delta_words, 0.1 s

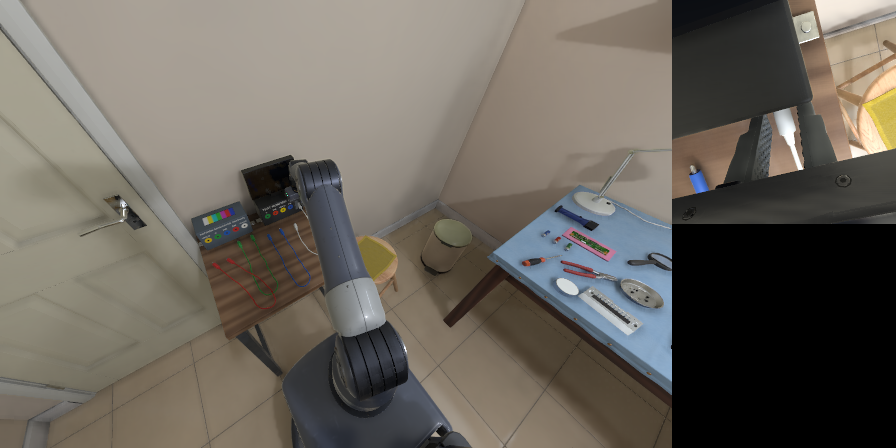R -165 682 750, -14 97 21, 84 0 55, 24. Base. Camera 743, 0 73 68, 100 0 0

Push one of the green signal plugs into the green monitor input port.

R right 1 up 15 near 5 B500500500
